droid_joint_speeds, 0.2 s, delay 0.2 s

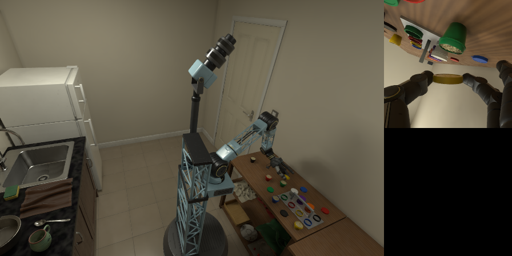R joints -16 56 9 99 -80 75 45, 761 17 105, 28 -86 -42, 86 42 -29, 51, tips 0 -38 176, 30 96 176, 0 36 178, -30 96 176. Torso joints 532. Base. Camera -406 -870 1261, 25 81 -53, 96 -25 7

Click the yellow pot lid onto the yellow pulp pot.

[0.13, -0.06, 0.14, -0.10, 0.12, 0.01, -1.15, 0.76, 0.000, 0.000, 0.000, 0.000, 0.000, 0.000, 0.000, 0.000, 0.000, 0.000, 0.000, 0.000, -0.007, 0.000, 0.000, 0.00]
